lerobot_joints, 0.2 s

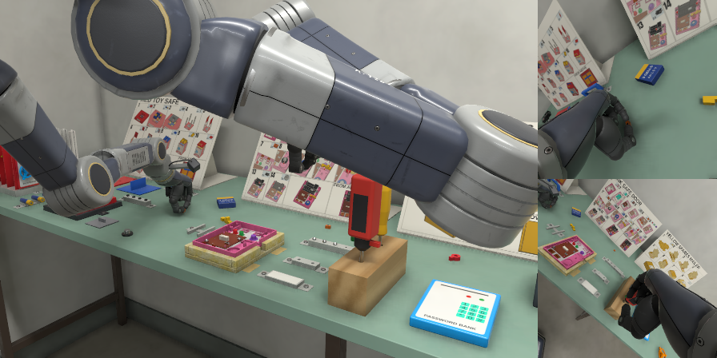R joints 61 69 -77 131 51 -90 49, 406 -171 241, 0 0 -100, 99 17 0, 4, tips 18 33 106, 18 61 108, 6 44 74, -10 40 66, -21 39 59. L joints 0 39 32 51 -14 -43 -7, 662 359 2, 10 4 -99, -94 -33 -11, 2, tips 18 -34 106, 18 -57 108, 7 -45 63, -10 -42 56, -22 -41 51. Torso joints 621. Base. Camera -206 -532 428, 79 55 -27, 57 -82 -1
{"right_j1.pos": 61.2, "right_j2.pos": 68.6, "right_j3.pos": -77.5, "right_j4.pos": 130.7, "right_j5.pos": 51.1, "right_j6.pos": -89.8, "right_j7.pos": 49.3, "right_grip.pos": 5, "right_thumb_x.pos": 17.9, "right_thumb_y.pos": 32.9, "right_thumb_z.pos": 106.3, "right_index_x.pos": 17.9, "right_index_y.pos": 61.0, "right_index_z.pos": 108.2, "right_middle_x.pos": 6.5, "right_middle_y.pos": 43.6, "right_middle_z.pos": 74.2, "right_ring_x.pos": -9.9, "right_ring_y.pos": 40.1, "right_ring_z.pos": 66.0, "right_little_x.pos": -21.5, "right_little_y.pos": 38.8, "right_little_z.pos": 59.3, "left_j1.pos": 0.1, "left_j2.pos": 39.2, "left_j3.pos": 31.6, "left_j4.pos": 51.1, "left_j5.pos": -14.5, "left_j6.pos": -43.2, "left_j7.pos": -7.1, "left_grip.pos": 3, "left_thumb_x.pos": 17.6, "left_thumb_y.pos": -33.6, "left_thumb_z.pos": 106.4, "left_index_x.pos": 18.4, "left_index_y.pos": -57.3, "left_index_z.pos": 108.1, "left_middle_x.pos": 6.5, "left_middle_y.pos": -44.8, "left_middle_z.pos": 63.4, "left_ring_x.pos": -10.2, "left_ring_y.pos": -41.9, "left_ring_z.pos": 56.2, "left_little_x.pos": -21.5, "left_little_y.pos": -40.9, "left_little_z.pos": 51.3, "t1.pos": 621.5, "forward.pos": 0.0, "left.pos": 0.0, "turn_left.pos": 0.0}

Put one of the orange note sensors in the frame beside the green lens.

{"right_j1.pos": 61.2, "right_j2.pos": 68.6, "right_j3.pos": -77.4, "right_j4.pos": 130.8, "right_j5.pos": 51.1, "right_j6.pos": -89.8, "right_j7.pos": 49.3, "right_grip.pos": 5, "right_thumb_x.pos": 18.0, "right_thumb_y.pos": 32.2, "right_thumb_z.pos": 106.3, "right_index_x.pos": 17.6, "right_index_y.pos": 60.9, "right_index_z.pos": 108.2, "right_middle_x.pos": 6.4, "right_middle_y.pos": 43.8, "right_middle_z.pos": 73.7, "right_ring_x.pos": -10.0, "right_ring_y.pos": 40.7, "right_ring_z.pos": 65.5, "right_little_x.pos": -21.2, "right_little_y.pos": 38.9, "right_little_z.pos": 59.3, "left_j1.pos": 0.1, "left_j2.pos": 39.3, "left_j3.pos": 31.5, "left_j4.pos": 51.4, "left_j5.pos": -14.5, "left_j6.pos": -43.4, "left_j7.pos": -7.2, "left_grip.pos": 0, "left_thumb_x.pos": 18.5, "left_thumb_y.pos": -39.9, "left_thumb_z.pos": 103.7, "left_index_x.pos": 19.6, "left_index_y.pos": -50.4, "left_index_z.pos": 104.5, "left_middle_x.pos": 6.6, "left_middle_y.pos": -44.7, "left_middle_z.pos": 62.5, "left_ring_x.pos": -10.1, "left_ring_y.pos": -43.7, "left_ring_z.pos": 55.4, "left_little_x.pos": -21.5, "left_little_y.pos": -41.9, "left_little_z.pos": 50.5, "t1.pos": 621.5, "forward.pos": 0.1, "left.pos": 0.0, "turn_left.pos": 0.0}
